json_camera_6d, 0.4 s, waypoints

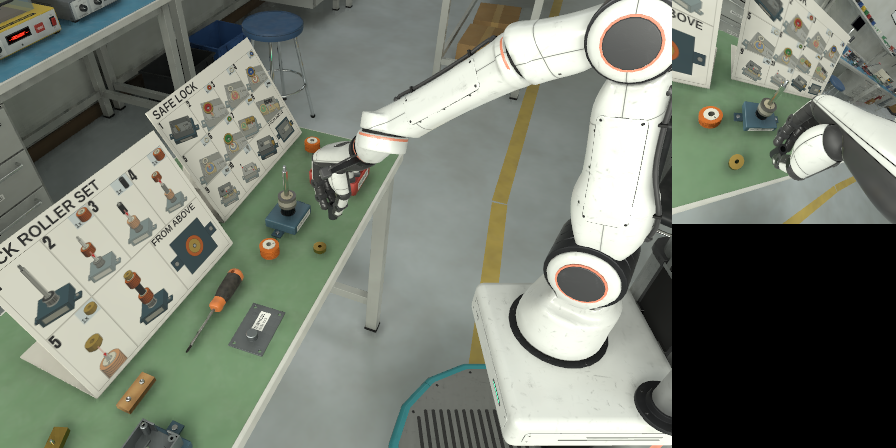R -7 -44 1141, -1 73 68, -53 -58 61, 12, tips 21 49 176, 34 82 178, 9 82 177, -15 60 80, -31 59 72. Camera 1654, 0 -73 -69
{"arm": {"position": [-0.007, -0.044, 1.141], "rotation": [-0.846, 0.360, -0.393, -0.532, -0.583, 0.614], "gripper": 0.012, "thumb": [0.021, 0.049, 0.176], "index": [0.034, 0.082, 0.178], "middle": [0.009, 0.082, 0.177], "ring": [-0.015, 0.060, 0.080], "little": [-0.031, 0.059, 0.072]}}

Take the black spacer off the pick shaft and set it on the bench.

{"arm": {"position": [-0.002, -0.011, 1.168], "rotation": [-0.865, 0.339, -0.371, -0.502, -0.595, 0.627], "gripper": 0.000, "thumb": [0.022, 0.057, 0.174], "index": [0.033, 0.077, 0.176], "middle": [0.009, 0.079, 0.176], "ring": [-0.015, 0.061, 0.079], "little": [-0.030, 0.059, 0.072]}}
